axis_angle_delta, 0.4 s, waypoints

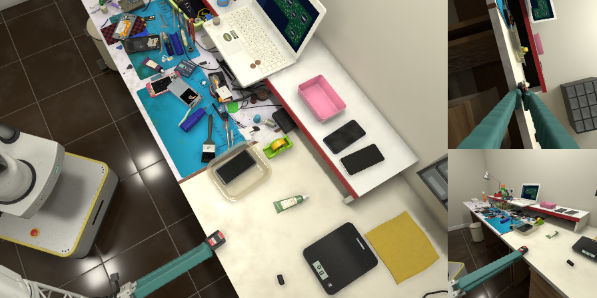R 976 -66 8, 70 71 -5, 29 -22 93, 7. Camera 1048 -115 1179, -8 35 -93, 96 27 1

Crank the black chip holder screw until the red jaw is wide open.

position: 0.1 -0.1 0.0; rotation: -0.62 -0.79 0.01 21.3; gripper: 0.0
